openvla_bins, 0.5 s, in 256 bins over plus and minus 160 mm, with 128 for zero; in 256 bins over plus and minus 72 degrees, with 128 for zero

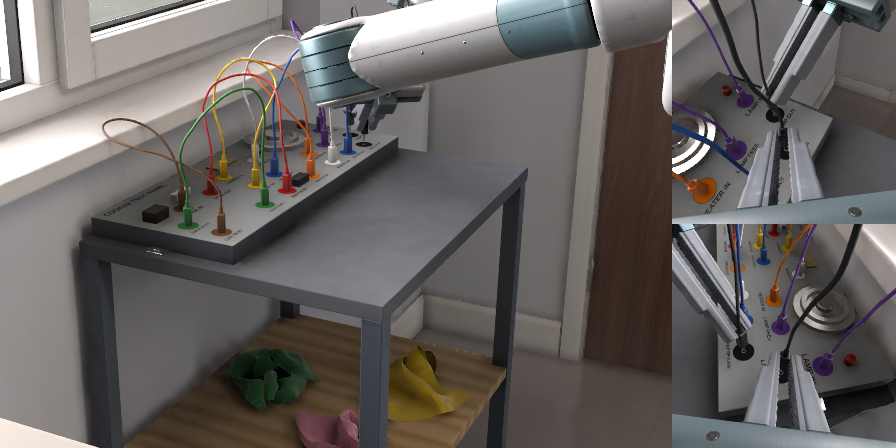R 34 -203 2008, -53 81 -27, -72 -26 64, 11. L 52 -177 1936, -16 34 93, 98 -6 19, 11. Base. Camera 1394, 1 -93 -36

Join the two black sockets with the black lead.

128 143 133 128 128 128 0 128 144 134 128 128 128 0 128 128 128
